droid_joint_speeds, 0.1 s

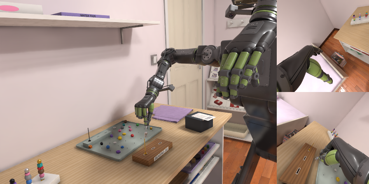R joints 16 91 -44 126 38 -19 50, 413 -304 140, 21 19 -96, 92 30 26, 0, tips 15 37 124, 17 51 126, 7 43 71, -10 41 63, -21 39 57. L joints 81 42 -41 105 60 -110 43, 509 227 403, 0 0 -100, -100 0 0, 96, tips 15 12 123, 21 -106 124, 4 -106 125, -13 -107 122, -28 -104 102. Torso joints 442. Base. Camera 933 502 511, -51 -83 -22, -84 53 -7

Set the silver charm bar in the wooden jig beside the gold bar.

[-0.18, -0.18, -0.11, 0.28, -1.51, -0.26, 1.22, 1.00, 0.000, 0.000, 0.000, 0.000, 0.000, 0.000, 0.000, 0.000, 0.000, 0.000, 0.000, 0.000, 0.000, 0.000, 0.000, 0.00, 0.00, 0.00, 0.00, 0.00, 0.00, 0.00, 0.00, 0.000, 0.000, 0.000, 0.000, 0.000, 0.000, 0.000, 0.000, 0.000, 0.000, 0.000, 0.000, 0.000, 0.000, 0.000, 0.000, 0.000, 0.000, 0.00]
